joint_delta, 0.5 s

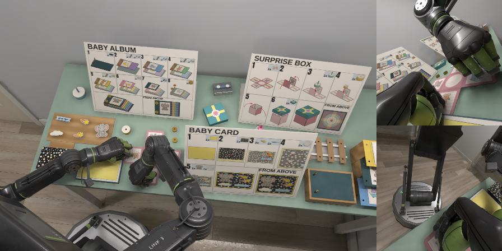R joints 72 23 -102 81 108 -78 -89, 368 -86 13, -1 -22 -98, -83 55 -12, 0, tips 22 45 80, 18 47 124, 6 44 75, -10 40 66, -22 38 59. L joints -7 15 -24 110 23 -29 -8, 428 38 12, 40 -34 -85, -75 41 -52, 0, tips 22 -44 80, 17 -48 125, 6 -44 75, -10 -40 66, -22 -39 59. Torso joints 456. Base. Camera 220 -366 1147, 35 22 -91, 54 -84 0

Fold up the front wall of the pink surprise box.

R508488511482505492496500t500500500i500498499m500500501r500500500l500500500 L502499498494501501499500t500500500i500501500m500500500r500500500l500500500 B500500500
